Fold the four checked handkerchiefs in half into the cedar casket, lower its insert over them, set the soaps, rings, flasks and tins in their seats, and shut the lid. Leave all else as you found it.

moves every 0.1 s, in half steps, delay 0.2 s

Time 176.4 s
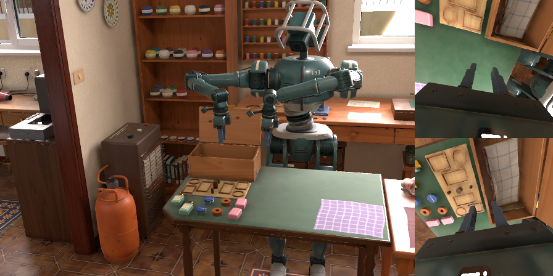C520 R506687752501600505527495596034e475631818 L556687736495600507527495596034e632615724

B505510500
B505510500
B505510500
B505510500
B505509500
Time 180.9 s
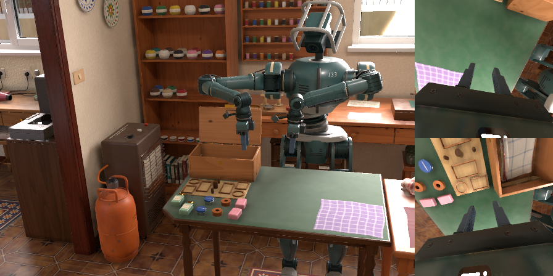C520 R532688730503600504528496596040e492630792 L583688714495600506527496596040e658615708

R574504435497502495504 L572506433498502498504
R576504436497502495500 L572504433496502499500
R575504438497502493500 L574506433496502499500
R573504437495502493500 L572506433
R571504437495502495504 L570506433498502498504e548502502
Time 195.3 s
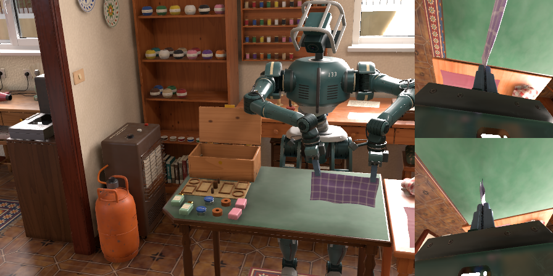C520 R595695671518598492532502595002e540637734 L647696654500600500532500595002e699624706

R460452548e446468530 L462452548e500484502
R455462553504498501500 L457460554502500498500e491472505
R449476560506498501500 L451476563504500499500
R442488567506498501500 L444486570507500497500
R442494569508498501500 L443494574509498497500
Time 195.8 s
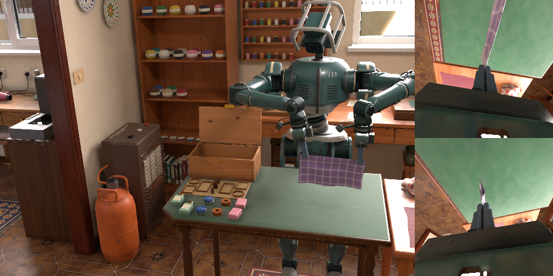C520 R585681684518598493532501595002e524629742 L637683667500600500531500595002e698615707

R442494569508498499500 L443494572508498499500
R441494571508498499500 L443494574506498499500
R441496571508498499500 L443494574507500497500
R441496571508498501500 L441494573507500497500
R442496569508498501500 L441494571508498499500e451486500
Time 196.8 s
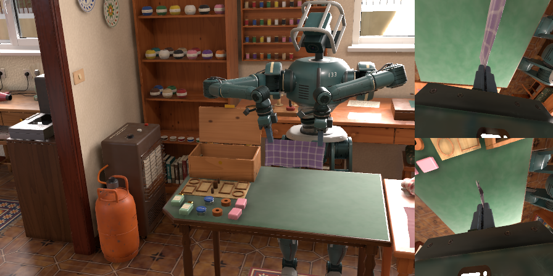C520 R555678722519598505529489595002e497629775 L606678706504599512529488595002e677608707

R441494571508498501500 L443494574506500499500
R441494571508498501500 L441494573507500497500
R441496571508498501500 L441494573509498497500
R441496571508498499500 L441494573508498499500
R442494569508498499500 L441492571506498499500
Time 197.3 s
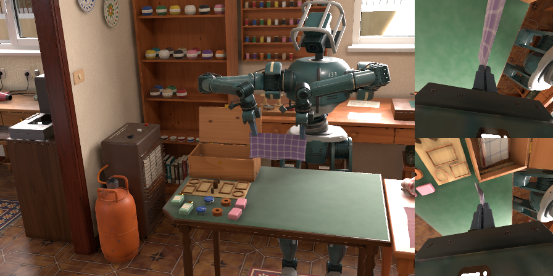C520 R540676741519597513527482595002e491629797 L591676725505598517528482594002e662608709

R452494559508498501500 L451494561506498499500
R462496546 L462496546
R480498525 L480498525504500501500
R493500507502500500500 L492500509
hold
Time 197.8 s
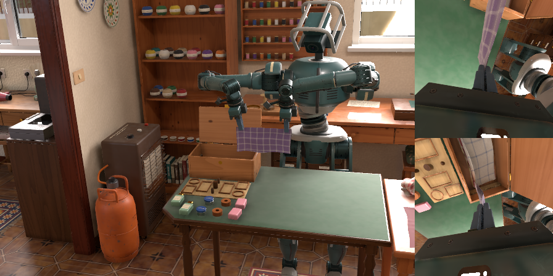C520 R528675757520596518526477594002e491631817 L578675742506597523526477594002e647609714

R500500498
hold
hold
hold
R498498500 L498498498
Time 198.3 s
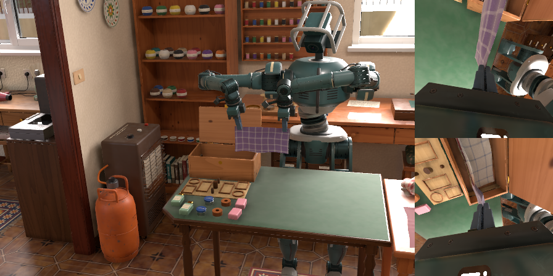C520 R527675758520596519526476594002e491631818 L577675743506597524526476593002e646609715

R498498502
hold
hold
hold
hold
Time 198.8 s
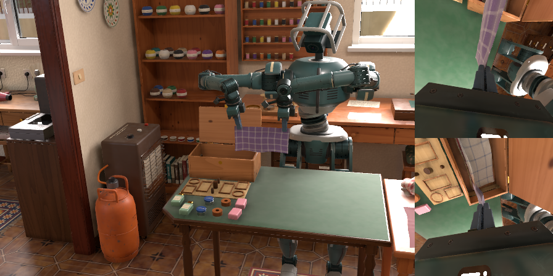C520 R527674758520596519526476594002e491631818 L577674742506597524526476593002e646609715

hold
B498497500
B495491500
B492485500
L498500502498500498500 B490479500
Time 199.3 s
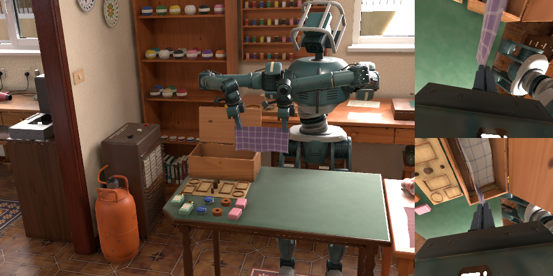C520 R526674758520596519526476594002e491631818 L576674743506597524526476593002e646609715

B487474500
B485470500
B483467500
B482466500
B481464500
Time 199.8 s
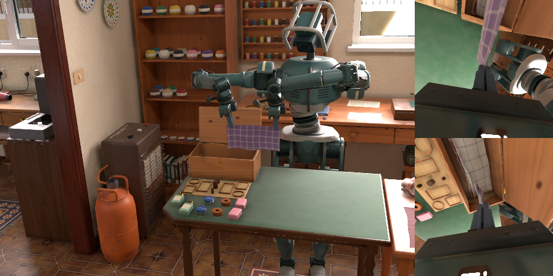C520 R516674767520596519526476594002e481631826 L566674751506597523526476594002e635609723

B481463499
B481464499
B482466500
B484469500
B486473500
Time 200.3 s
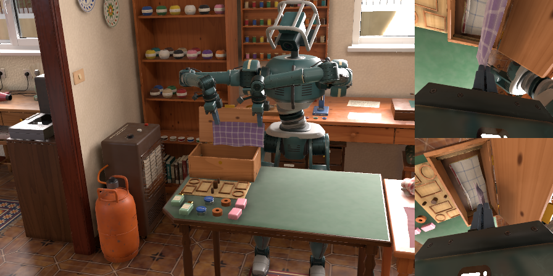C520 R500674781520596519526476594002e464631841 L550674765507597523526476594002e619609737

B489478500
B491483500
B494488500
hold
hold
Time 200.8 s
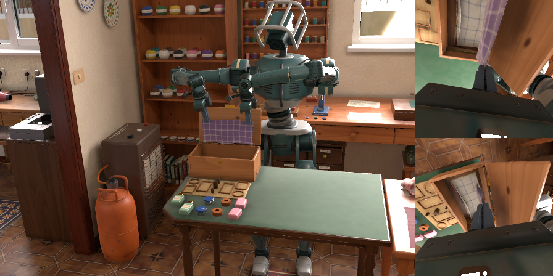C520 R488674791520596519526476594002e453631850 L538674775507597523526476594002e607609747

hold
hold
hold
hold
hold
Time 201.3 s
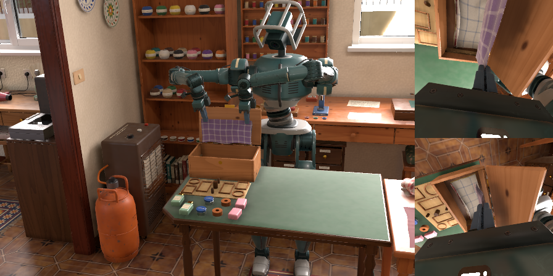C520 R487674792520596519526476594002e452631851 L537674775506597523526476594002e606609748

hold
hold
hold
hold
hold
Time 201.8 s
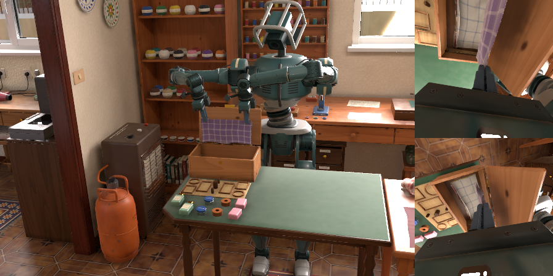C520 R487674792520596519526476594002e452631851 L537674776507597523526476594002e606609748

hold
hold
hold
R500514502502500500500 L502514502502500500500
R501530506504500499500 L501530506504500499500
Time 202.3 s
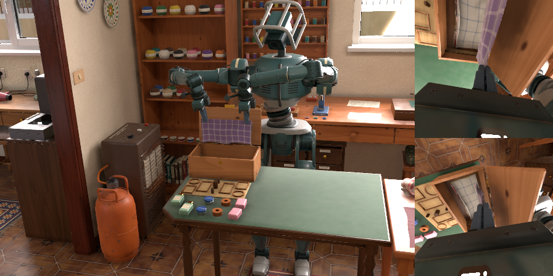C520 R487674792520596519526476594002e452631851 L537674776507597523526476594002e606609748

R503544509506500499500 L503544509507500497500
R500552510506500499500 L502552511507500497500
R500556510506500499500 L502556512506500499500
R500554510506500499500 L502554512506500499500
R502548511 L502550511504500499500
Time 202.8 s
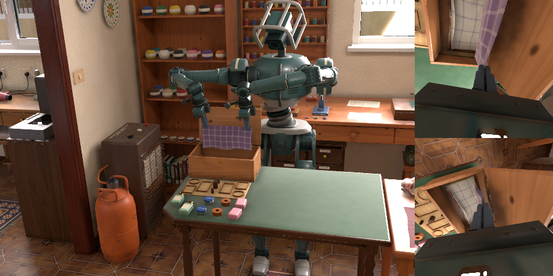C520 R487684794521595523526471592002e452632851 L538685778508596527525471592002e605614747

R502544511502500500500 L503544509504500499500
R502542511502500500500 L505540509
R503540509502500498500 L504540511
R501540506 L503540509
R499538504 L501538504
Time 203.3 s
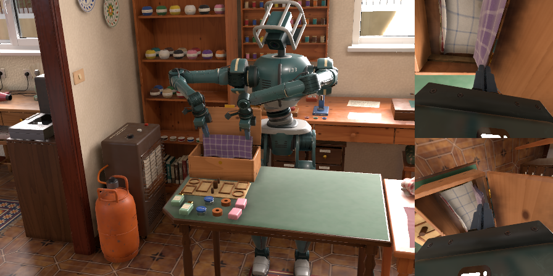C520 R488697796522594527525468591002e452633851 L538697780509595531525468591002e603622746

R498536498498500502500 L499536496
R497534491496500501500 L497534491498500502500
R497532481494500501500 L495534483494500501500
R494530475494500501500 L494532475494500501500
R493532470493500503500 L493532470493500503500
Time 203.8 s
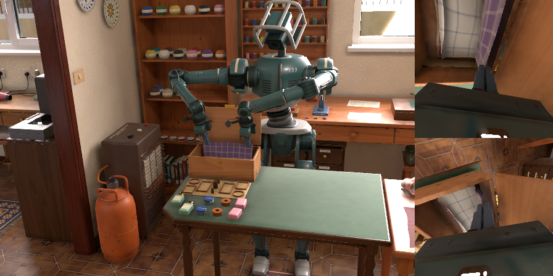C520 R488707796522594526525469592002e452634850 L538707780508595530526469592002e602628747

R493532470493500503500 L493530470493500503500
R493530470493500503500 L492530472494500501500
R492530472494500501500 L490530472494500501500
R493528470492500501500 L491528470491500503500
R493524468491500503500 L491524468491500503500
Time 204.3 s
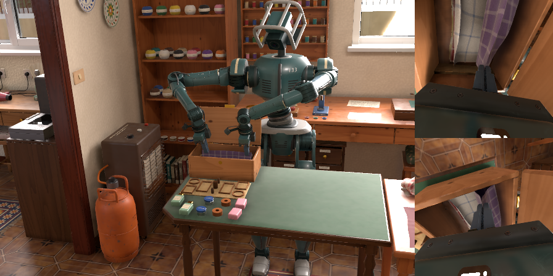C520 R486715788520596520526475593002e451636844 L536715773507597524526475593002e601632747

R491520466491500503500 L491520466491500503500
R491518466491500503500 L491520466491498503500
R491516466491500503500e499498480 L491518466491500503500
R491516466491500503500 L489516468491500503500
R493514470491500503500 L490514472493500503500e500514502
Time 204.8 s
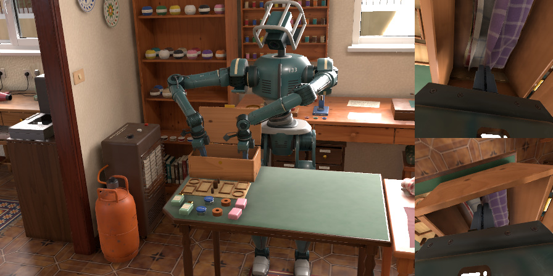C520 R483721780518598513526482595002e451638838 L534721764505598517526482595002e599635748

R495512479494500501500 L493512479493500503500e506518499
R498506489 L498506486
R499502496
hold
hold
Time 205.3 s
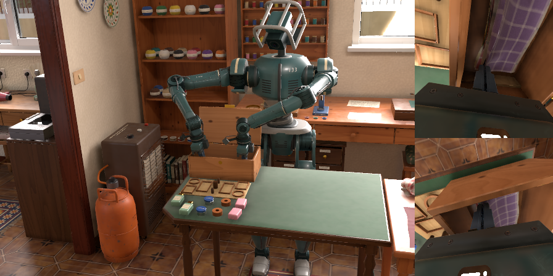C520 R482724774517598508526487596002e451638834 L532724758503599512527488596002e599639749

R499500496498500502500 L499500496498500500500
R497502491496500501512 L497502491496500501512
R497502491 L497502493
R499500496498500500500 L499502496
R500500498498500500500
R500502498496500501500 L498502498496500501500
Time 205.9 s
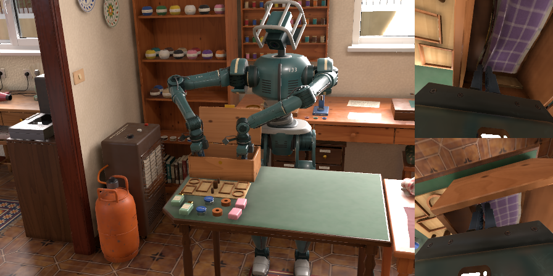C520 R481724773516599507526489596011e451638833 L532724757503599510527490596013e599638749

R499502494493500503500 L499502496494500501500
R497502491491500507500 L497502493491500503500
R497504491491500507500 L497504491489500502500
R499504492491500507500 L499504492489500502500e504498499
R497502491493500507500 L498502489489500502500e502506498
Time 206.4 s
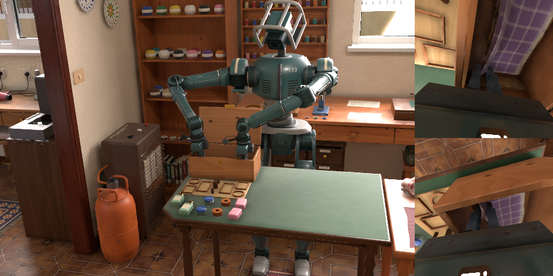C520 R481724771513599502526495596014e451638834 L531725756501600506527494596014e598638749

R497502491491500507500 L498502489489500504500e505508497
R497502491490500509500 L497502491489500504500
R497500491491500507500 L497500491491500503500
R499486494495500505500 L499486494494500501500
R498470498 L500470498
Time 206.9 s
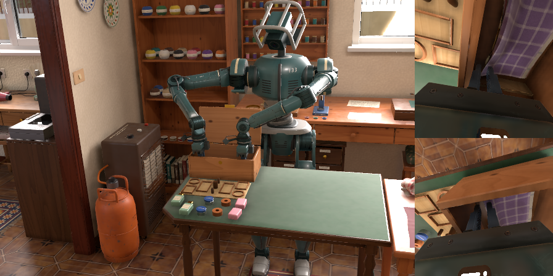C520 R481725769507600494526504596014e451638835 L531725753498600496527504596014e599638748

R498460498 L500460500
R498456500500500500507 L500456500500500500507
R500438502502500498500 L500438500502500498500
R501418506504500499512 L503418505506500499513
R503408509506500499500 L503406507506500499500
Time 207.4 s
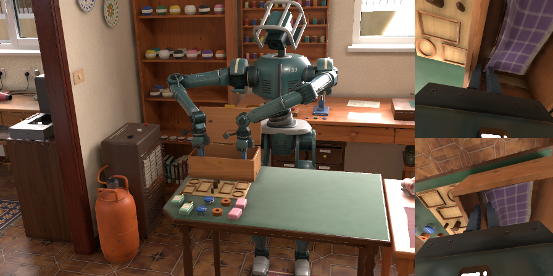C520 R480718768505600491526507596016e451637838 L531718753498600493527507596015e600633748

R503406509508500499506 L503404507507500497507
R501406506509500497500 L501406508507500497500
R501414506 L501414508507500497500
R499444504504500499500 L501444504
R500482502
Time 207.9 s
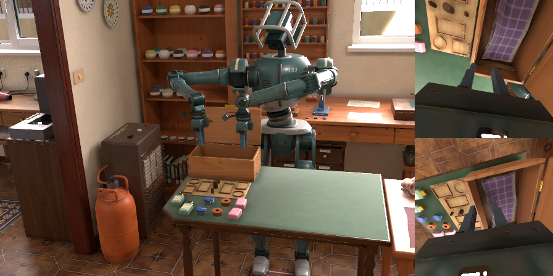C520 R481694770506600497526502596034e451633841 L531694754499600498527502596035e604621746

hold
hold
hold
hold
L500500500
hold
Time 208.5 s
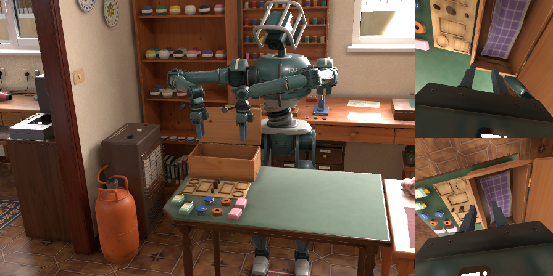C520 R481687771507600498527500596034e451632841 L531687755500600500527500596035e604617747

hold
R502492498498500502500 L521492493
R505484497498500502503 L547482488500498500503
R505474497498500502500 L568474479
R505470497497498504500 L581470477
R505468497495498503500 L587468474
R507468495495498503503 L587468476
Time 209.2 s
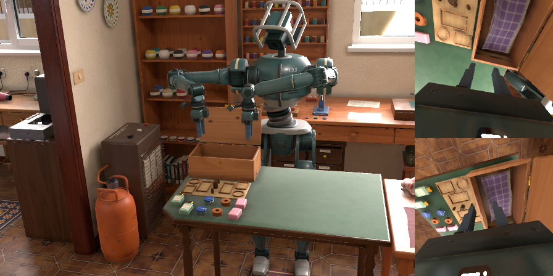C520 R482684770506600497526501596037e451631841 L540684752500600500526500597038e613615743

R505466495495500503500 L589466474500498500500e590472493
R505466495495500503500 L589466474500498500504
R505468495 L587468474
R505468495498498502503 L587468476500498498504
R505468495495498503500 L589468474
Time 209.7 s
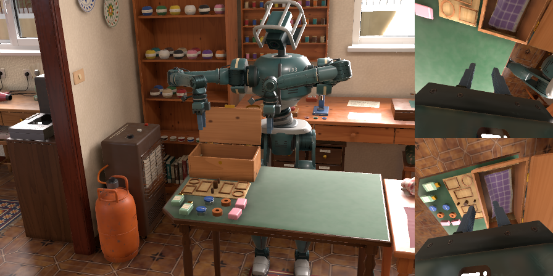C520 R483675769503600493525506597040e451630840 L563675746499600500525501597039e637608740

R505468495495498503500 L589468474
R505468495495498503500 L589468476
R505468495497498504503 L587466476500498498503e582492530
R505468495497500504500e501488492 L585468476e580494534
R505466495495500503500 L586468474
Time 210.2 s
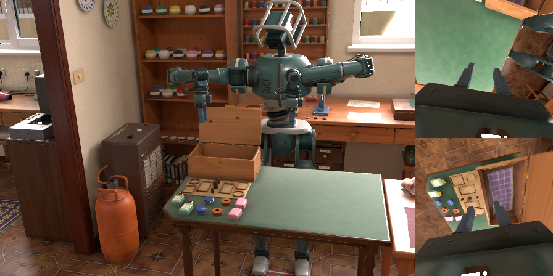C520 R484667767500599489524510597043e451629838 L587667739499600500524500597043e662606744

R505466495 L589468474500498500500
R505468497496498501503 L589468474500498500503
R505468497495498503500 L587468474
R505470495495498503500 L583468475500498498500
R505474495 L572472480e545504536
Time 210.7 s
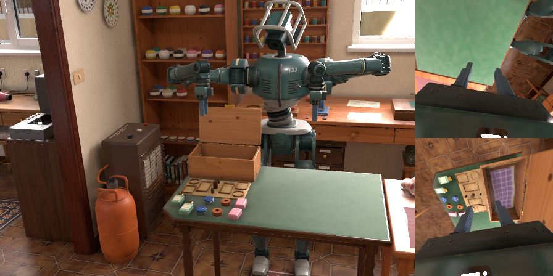C520 R485658766498599486523514596049e451626836 L610658732499600500523500597049e682607754

R503480496498500502500 L558478483
R500488498 L532488491
R500496500
hold
hold
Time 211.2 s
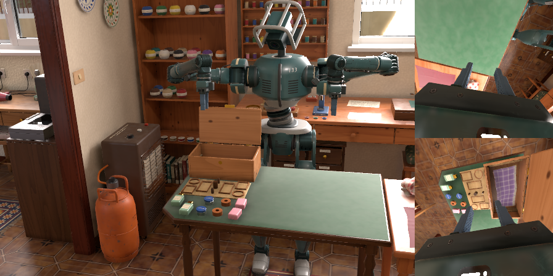C520 R486652765496598483521518596049e451624834 L627652728500600500522500598049e693609761

hold
B500498500
B499495500
B498491500
B497487500
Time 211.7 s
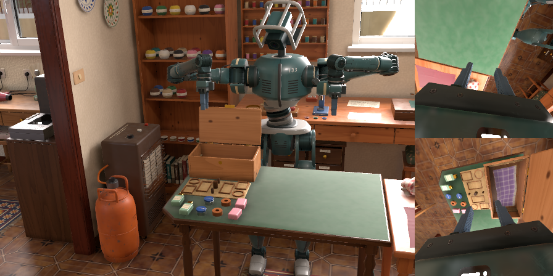C520 R486652765496598483521517596049e451624834 L627652728500600500522500598049e692609761

B496483500
B496480500
B495477500
B494474500
B494471500
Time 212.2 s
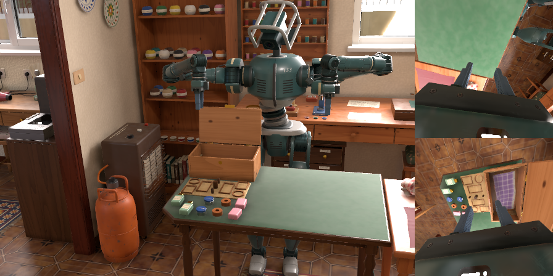C520 R479652768496598483521517596049e444624837 L620652731500600500522500598049e686609765

B494468499
B493467499
B492464500
B492463500
B492462500
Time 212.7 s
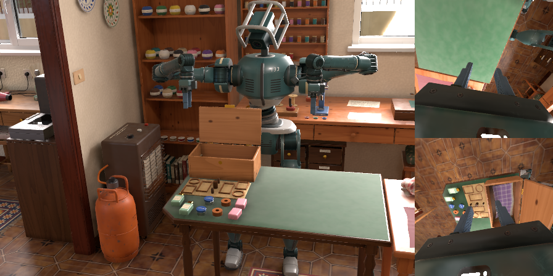C520 R465652775496598483522517596049e430624844 L605652738500600500522500598049e671609771

B492461500
B491460500
B491460500
B491460500
B492462500
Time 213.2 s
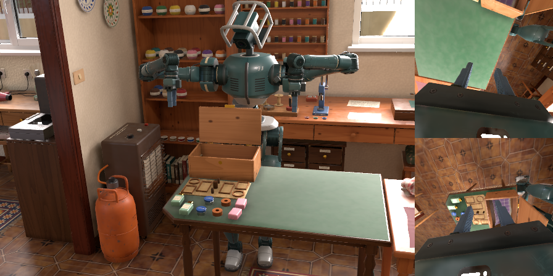C520 R446652784496598483522517596049e411624853 L586652746500600500522500598049e652609780

B492463499
B493465499
B493465500
B493467500
B493470500
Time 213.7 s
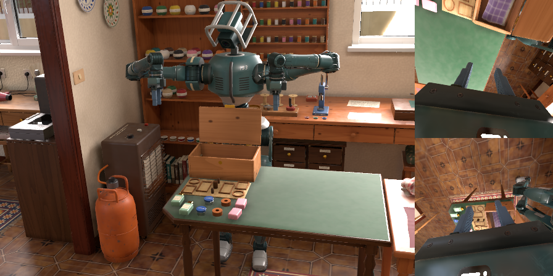C520 R427652793496598483522517596049e392624862 L567652755500600500522500598049e633609789

B494473500
B495476500
B496479500
B496483500
B497486500
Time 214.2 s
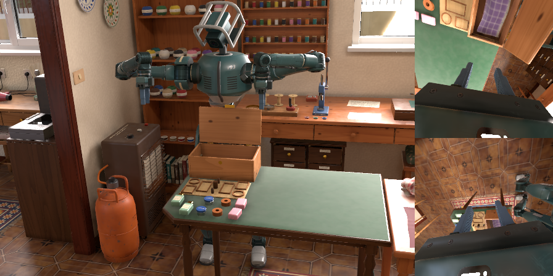C520 R413652800496598483522517596049e378624869 L553652762500600500522500598049e619609795

B498490500
B499494500
B499497500
B500496504
B500492513
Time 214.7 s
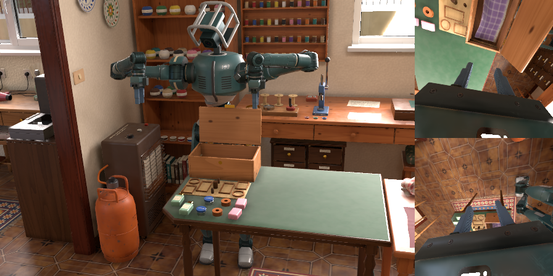C520 R406652803496598483522517596049e372624871 L546652765500600500522500598049e613609798

B500486523
B500481531
B501476538
B502471545
B502467551
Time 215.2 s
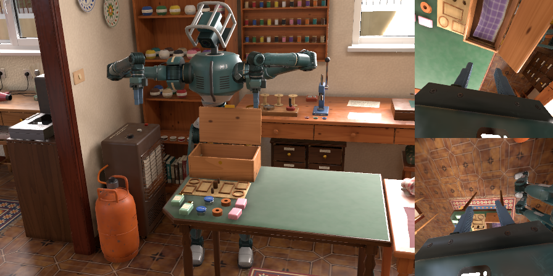C520 R406652798497598483516517597049e367624865 L548652769500600500516500599049e612609806

B501466555
B501464558
B502463559
B502464558
B502466555
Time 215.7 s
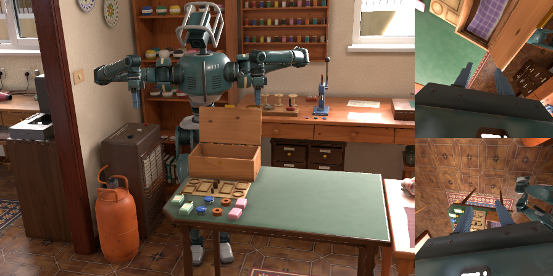C520 R406652783500598483497517598049e355624841 L551652781500600500497500600049e606609829

B502468552
B502471546
B501475540
B500479533
B500484525
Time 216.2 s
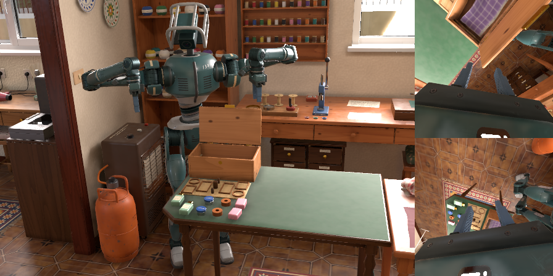C520 R408652766504598483478517596049e347624813 L551652793500600500477500597049e596609852

B500490516
hold
hold
hold
B500498503
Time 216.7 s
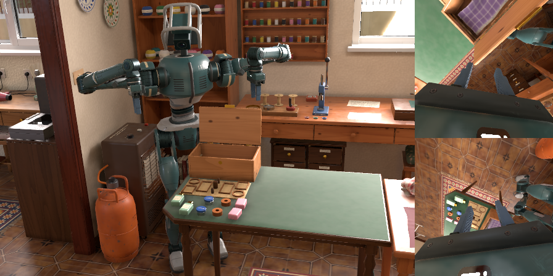C520 R410652760505598484470517594049e346624802 L550652798500600500470500595049e590609861

B500495508
B500493510
B500495507
B500497503
B500499502
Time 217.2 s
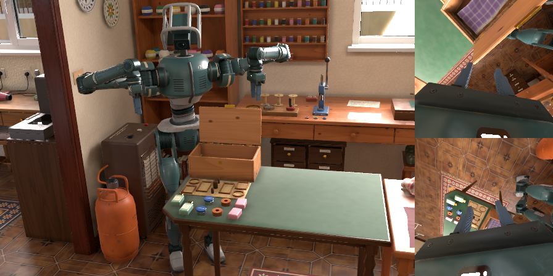C520 R411652759505598483469517593049e345624800 L550652799500600500468500595049e589609862

B500498503
B500497505
B500496506
B500495508
B500494509
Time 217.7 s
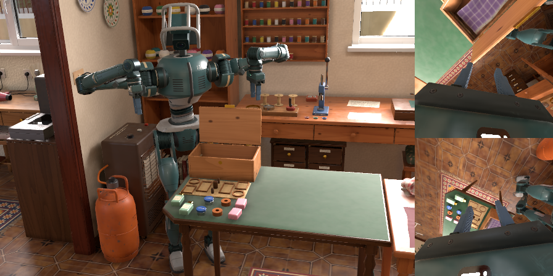C520 R411652758506598484467517593049e345624798 L550652800500600500467500594049e588609863

B500493510
B500493511
B500492513
B500492514
B500491514
